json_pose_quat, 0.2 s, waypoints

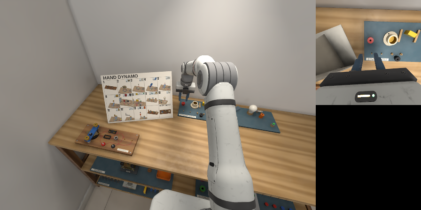R 710 165 100, -1 1 -100, 12 -99 -1, 33. Base. Camera 3 169 730, 69 16 -71, 23 -97 0
{"arm": {"position": [0.710, 0.165, 0.100], "rotation": [0.003, -0.998, -0.062, 0.003], "gripper": 0.033}, "base": [0.000, 0.000, 0.000]}

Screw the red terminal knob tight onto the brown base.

{"arm": {"position": [0.742, 0.159, 0.075], "rotation": [0.000, -0.994, -0.107, 0.000]}}
